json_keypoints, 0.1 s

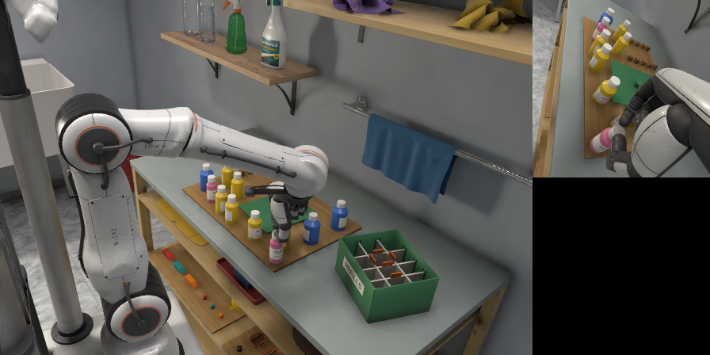R 450 113 104, 0 0 -100, 36 93 0, 4, tips 24 47 155, 25 84 157, 9 61 97, -14 57 86, -30 57 77. Base. Camera -40 -658 787, 44 75 -50, 88 -48 4
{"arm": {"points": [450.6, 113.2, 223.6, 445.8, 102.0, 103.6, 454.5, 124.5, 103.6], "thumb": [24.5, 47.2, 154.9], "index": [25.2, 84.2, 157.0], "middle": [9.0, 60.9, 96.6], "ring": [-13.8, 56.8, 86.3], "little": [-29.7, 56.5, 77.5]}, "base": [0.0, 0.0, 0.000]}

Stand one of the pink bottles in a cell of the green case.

{"arm": {"points": [463.7, 92.7, 253.4, 459.6, 83.2, 133.4, 466.9, 101.9, 133.4], "thumb": [25.8, 64.0, 146.7], "index": [28.2, 68.3, 148.6], "middle": [9.0, 61.1, 93.7], "ring": [-13.8, 57.9, 83.4], "little": [-29.6, 57.4, 75.3]}, "base": [0.1, -0.2, 0.000]}
